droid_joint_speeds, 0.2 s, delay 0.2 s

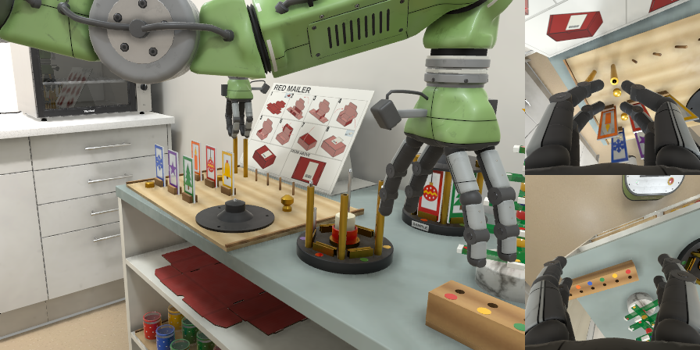R joints 18 -16 81 42 129 136 21, 485 -329 176, 0 0 -100, 0 100 0, 126, tips 18 -74 147, 18 74 147, -18 74 147, -18 -74 147. L joints 38 26 45 24 40 -117 89, 513 539 141, -1 -1 -100, -4 -100 1, 24, tips 18 20 146, 18 -20 147, -18 -19 146, -18 20 146. Torso joints 829. Base. Camera 145 -712 353, 32 91 -25, 94 -33 1

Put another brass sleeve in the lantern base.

[0.00, 0.00, 0.00, 0.00, 0.00, 0.00, 0.00, 0.00, 0.000, 0.000, 0.000, 0.000, 0.000, 0.000, 0.000, 0.000, 0.000, 0.000, 0.000, 0.000, 0.00, 0.01, -0.02, -0.01, -0.01, 0.03, -0.02, 0.81, 0.000, 0.000, 0.000, 0.000, 0.000, 0.000, 0.000, 0.000, 0.000, 0.000, 0.000, 0.000, 0.000, 0.000, 0.000, 0.00]
